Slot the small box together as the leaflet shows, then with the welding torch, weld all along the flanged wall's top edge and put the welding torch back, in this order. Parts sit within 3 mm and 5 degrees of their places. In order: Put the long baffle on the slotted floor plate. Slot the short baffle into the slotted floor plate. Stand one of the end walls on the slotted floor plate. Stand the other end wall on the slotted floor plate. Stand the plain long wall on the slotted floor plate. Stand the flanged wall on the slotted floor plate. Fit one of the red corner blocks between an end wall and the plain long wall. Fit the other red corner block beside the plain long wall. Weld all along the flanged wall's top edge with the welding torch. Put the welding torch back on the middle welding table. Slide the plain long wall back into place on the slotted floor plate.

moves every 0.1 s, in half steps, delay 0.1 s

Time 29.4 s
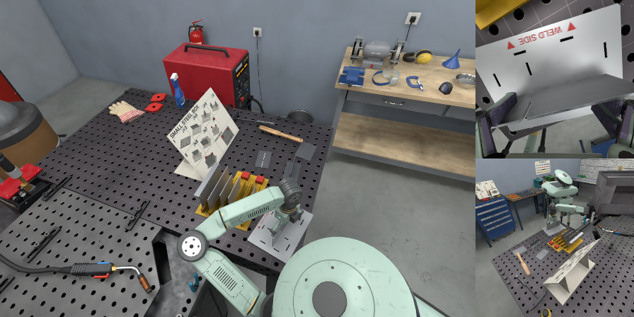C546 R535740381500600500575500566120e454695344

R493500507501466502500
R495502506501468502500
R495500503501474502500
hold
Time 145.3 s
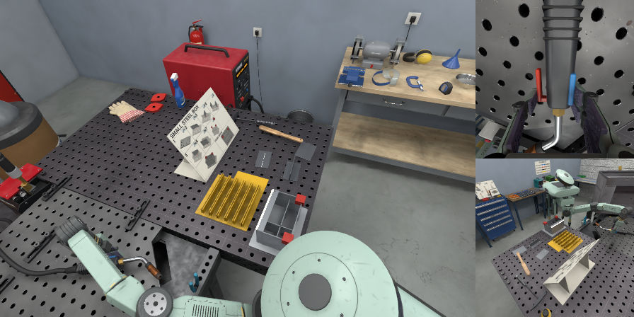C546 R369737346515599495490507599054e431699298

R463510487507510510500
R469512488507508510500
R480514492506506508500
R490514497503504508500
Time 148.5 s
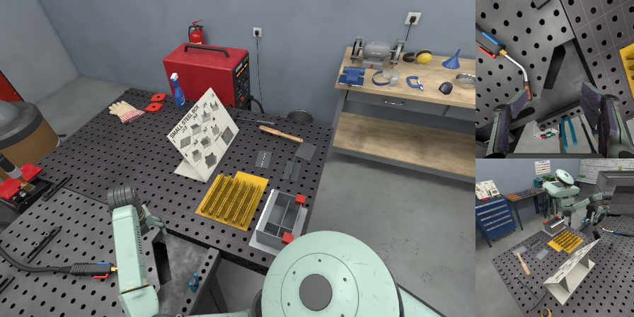C546 R414707357498600500583502556090e442682279

R611488521499584496500
R610490520499584496500
R611490521500584497500
R611490521500584497500
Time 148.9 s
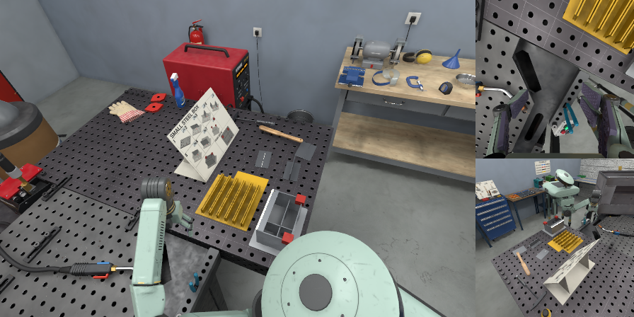C546 R438704362499600500600501497090e441683280

R614492522499586498500
R616494521499584498500e493502552
R618498521498584497500e495498558
R620500520498584497500e496500570
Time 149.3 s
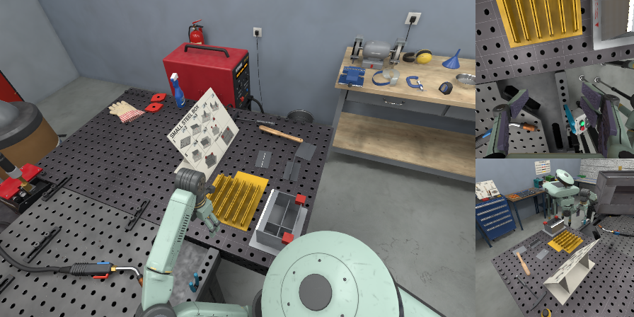C546 R462703366499600500579501439090e438685289

R620502520500584497500
R622504519500584497500
R623506517500584497500
R626506518499584498500
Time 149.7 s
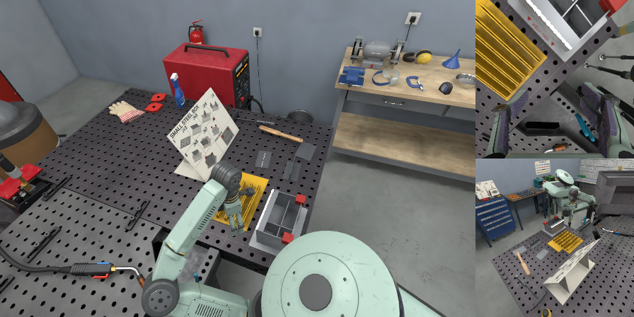C546 R488703370499600500528500404090e438685306

R626508518499584498500
R626508518498584497500
R625508516499584496500
R628508517500584497500
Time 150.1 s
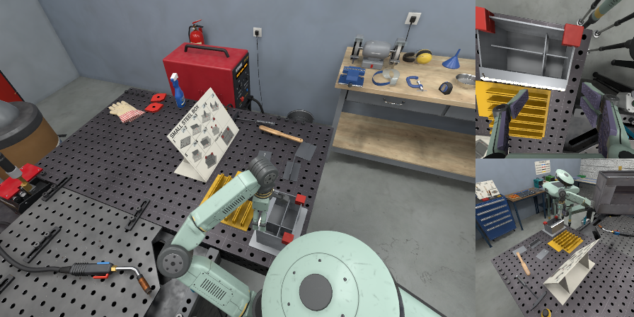C546 R515705374499600499466499406090e445684330

R623508517500582497500
R618510517500578497500
R588526513499558498500
R550538508502534499500e528516536
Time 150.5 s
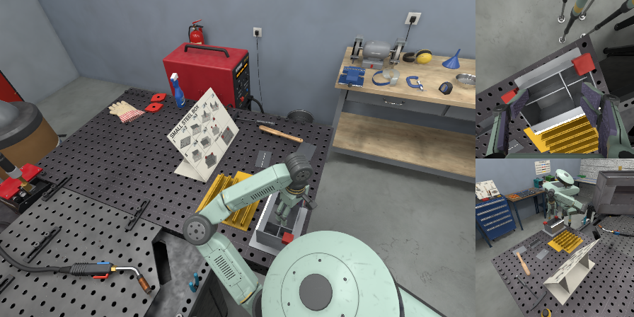C546 R541707377500600499419499441090e461685353

R522528504502516499500
hold
hold
hold
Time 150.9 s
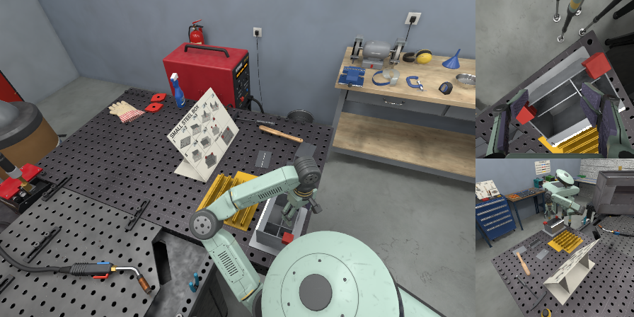C546 R545712378499600500414499450090e465687359

hold
hold
R500524500500498500500
R497548500500496500500
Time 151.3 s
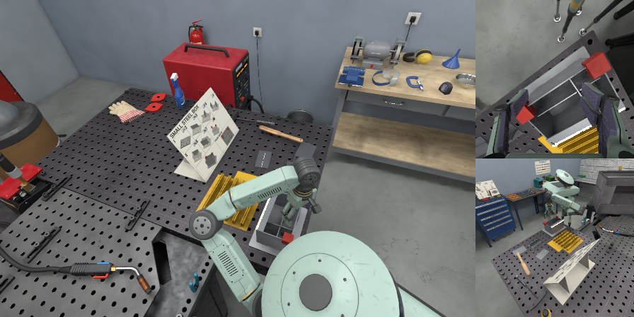C546 R545712378500600500414500449090e465687358

R497556502499496498500
R497550502499494498500
R498530501500484500500
R496510501500474500500
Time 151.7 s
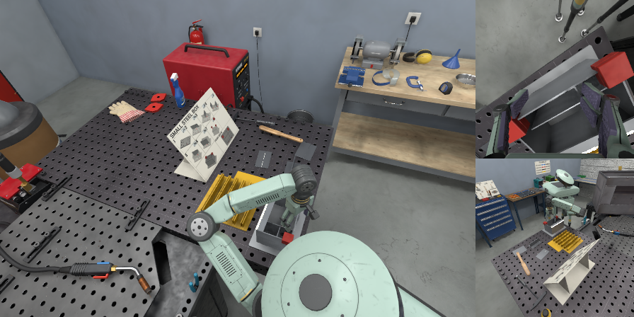C546 R544723378500600499416500445090e462692359

R496498501500470500500
R497498502500472500500
R497500502500478500500
R498500501500484500500
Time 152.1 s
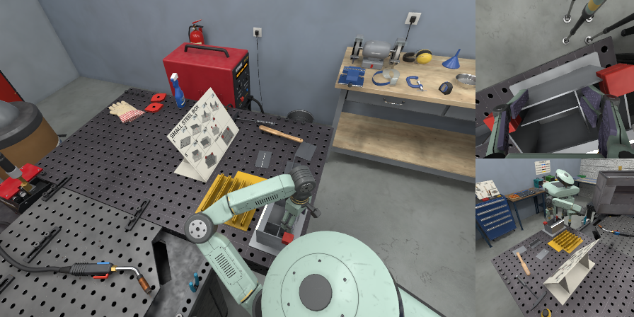C546 R544724379500600499430500429091e461690356

R501500502500484500500
R502500503500476500500
R507500507500466500500
R511500509502458499500
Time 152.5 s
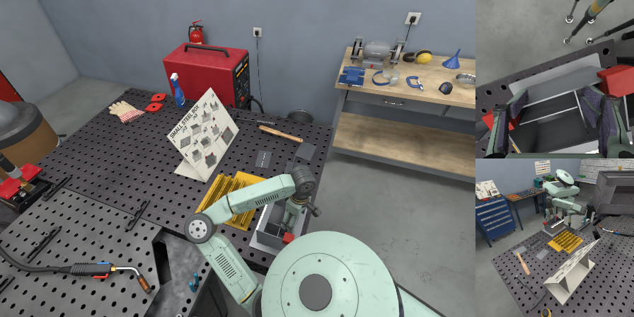C546 R544724379500600500433500426091e461688356

R515500511502450499497e512484499
R521500512500444497508e515496511
R527500510500440497500e516488506
R531500509500438497500e519488506
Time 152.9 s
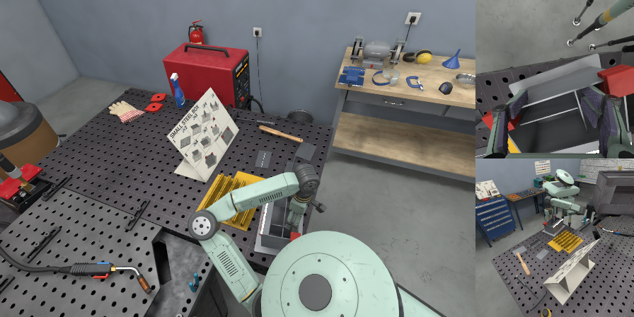C546 R547724381498600500448499415092e464688358

R532498507501438494500e517494510
R530498508501436494500e513492505
R527498507501438494500e514498510
R526498509503438493500e509500506
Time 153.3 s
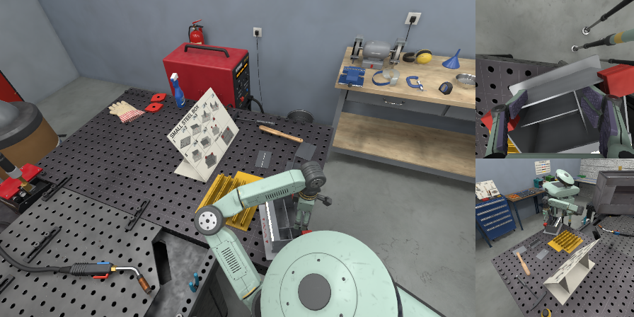C546 R551724383497600499475499403093e469687361

R519496513503440493500e504488495
R514496517504438492500e499494496
R507498520505438494500e498504501
R502498523507438495500e494498495
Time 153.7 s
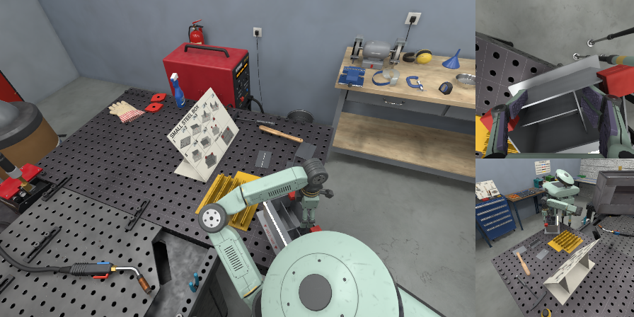C546 R553724386498600498503498400093e471688364

R500498527505438497500
R497498530507436495500
R497496530505438497500e494484485
R495498531506438498500e496502498
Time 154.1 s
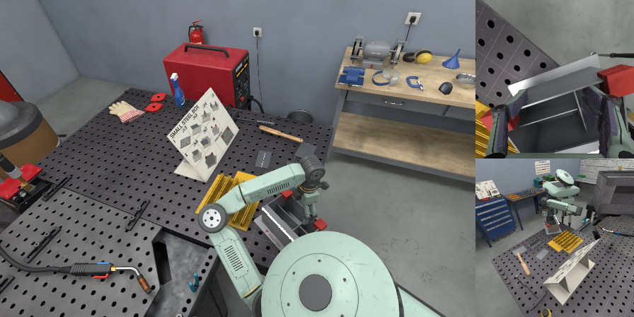C546 R552724390499600497530498405092e471688363

R493498532506436498500e495500496
R492498530506438498500e493486487
R491498529507440500500e493480483
R489498530507442500500e493478480
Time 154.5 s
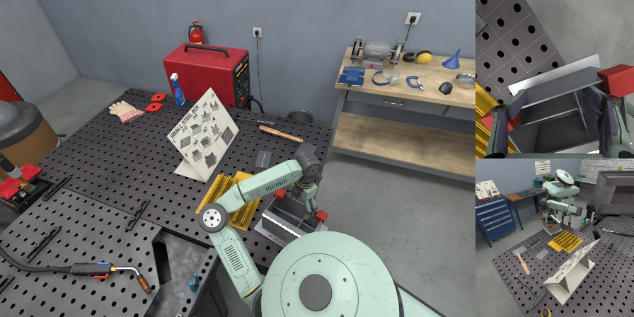C546 R551724395500600497557498418092e471689364

R488498531507440500500e494484485
R487498529506440501500e493502497
R488498528507440500500e493502497
R487498527507440500500
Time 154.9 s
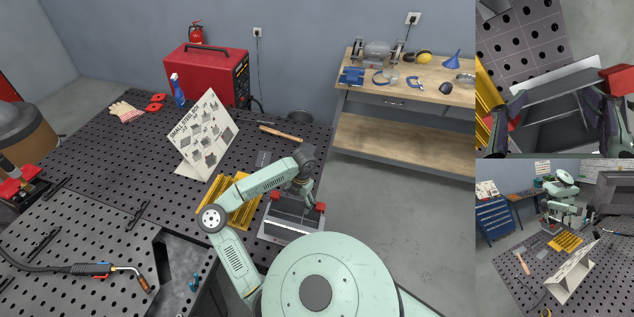C546 R548724399500600497577498437093e470689364

R487498527506440501500
R486498525506440501500
R485498523507438500500e491486484
R484498522507440500500e489506495
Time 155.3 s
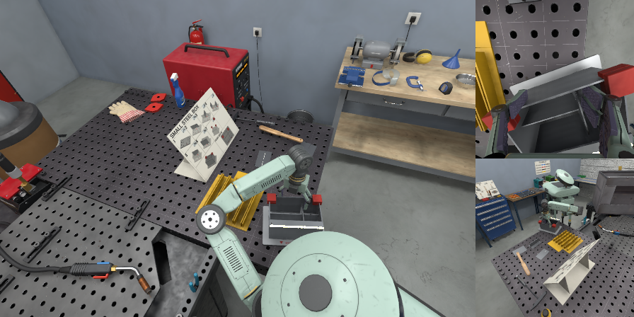C546 R545724402500600497592499460093e469687362

R476498522508434501500e486500490
R472498520506436501500
R468498518506438501500
R464498516507436503500
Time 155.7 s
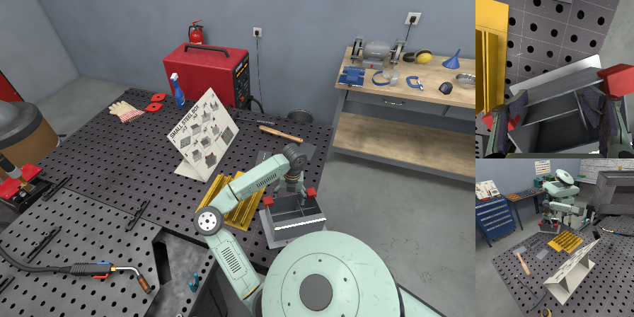C546 R541724404501600497599498485092e467690362

R460498514505436504500
R459498512502440503500
R459498507503440505500e479500481
R457498506502440503500e478510486
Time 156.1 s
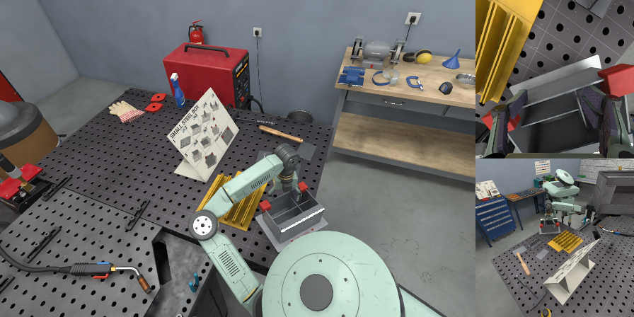C546 R535724405502600499599499515093e463687357

R461498501502440503500e482494478
R468498496502442503500
R477498492502440506500
R486500488502440506500e496482481
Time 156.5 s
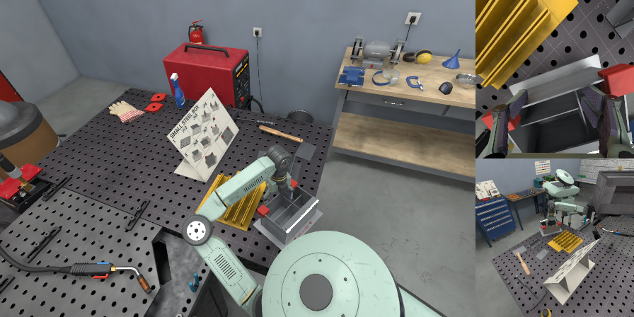C546 R529724404502600499591498542092e458689353

R492498489501442504500e495498493
R496498488500448503500e498496494
R497498490498452501500
R499498491498458501500
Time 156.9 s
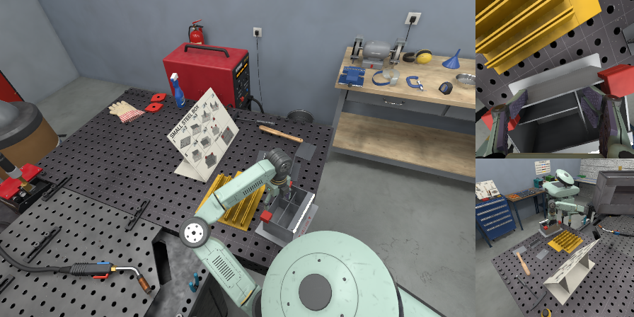C546 R528724401500600501579499561092e456689352

R498498494498462501500
R497498495500464500500
hold
hold
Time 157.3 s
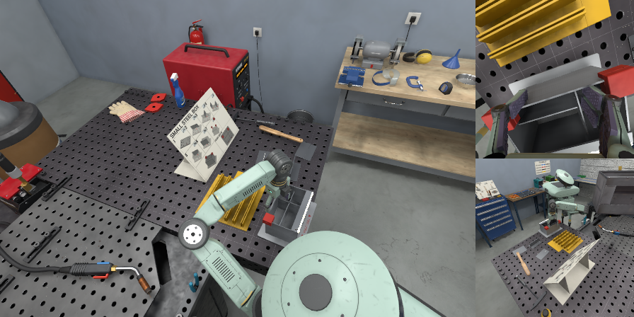C546 R528724399500600500572500569093e456688350

hold
R503498500500494500510
R503498500500508500505
R502496499500520500500
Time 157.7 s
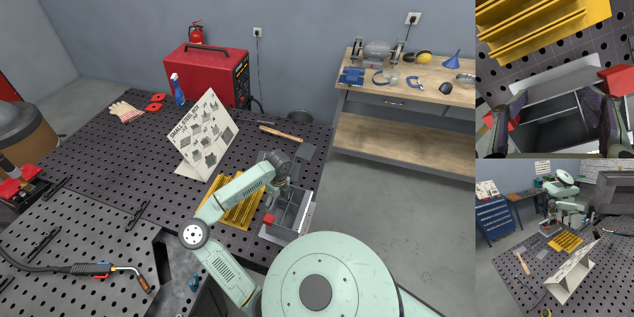C546 R528724399500600500573500568094e456688350

R500490500500524500500
R498466501500522500500
R493440500498516501522
R471424501500516500500e505484494
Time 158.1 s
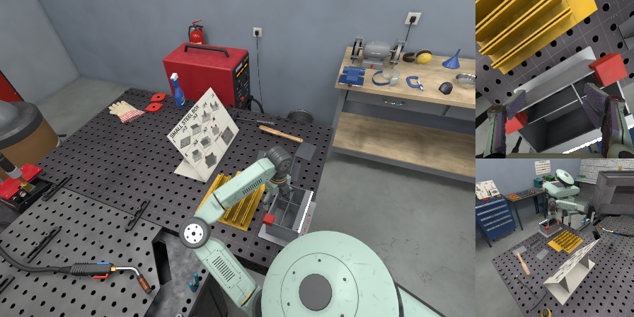C546 R528718399500600500584500555098e457688351

R448426503500516500500e495490486
R434444503500514500500
R441462503501510502500e486490473
R467480502e492488481
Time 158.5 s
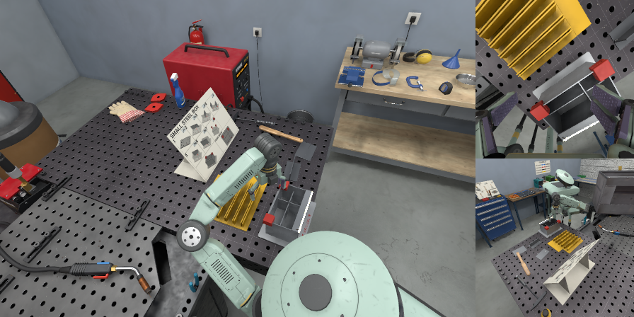C546 R516704400501600500589499546120e456686348

R488494501498502501500e498494494
hold
hold
hold
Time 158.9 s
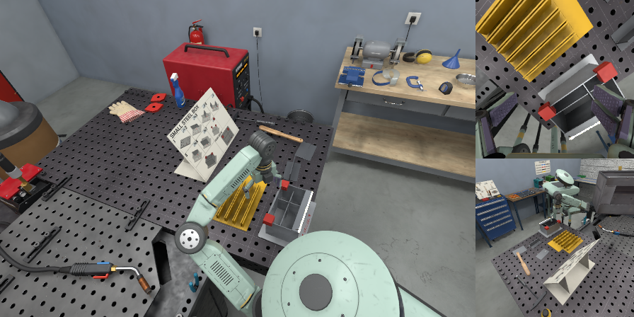C546 R514703400500600500590500544120e455684346

hold
hold
hold
hold
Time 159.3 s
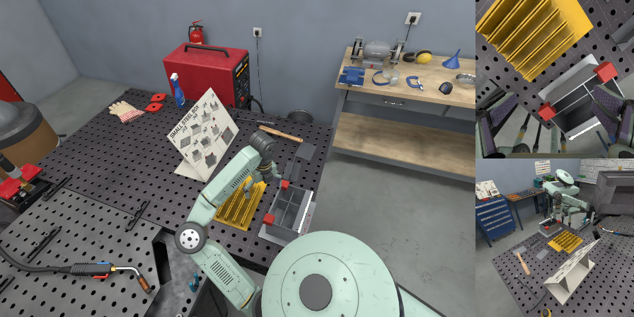C546 R514703400500600500590500544120e455684346

hold
hold
hold
hold
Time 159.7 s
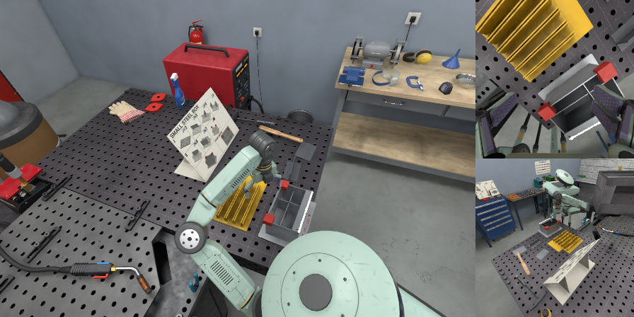C546 R514703400500600500590500544120e455684346

hold
hold
hold
hold
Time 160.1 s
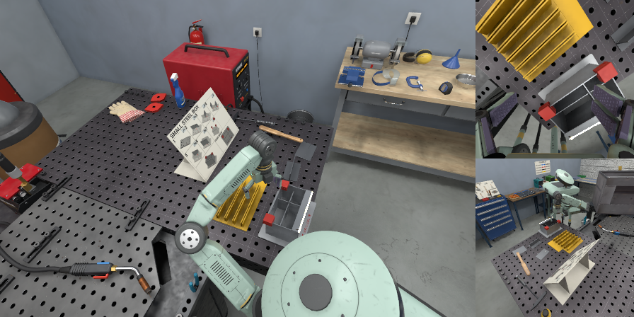C546 R514703400500600500590500544120e455684346

done
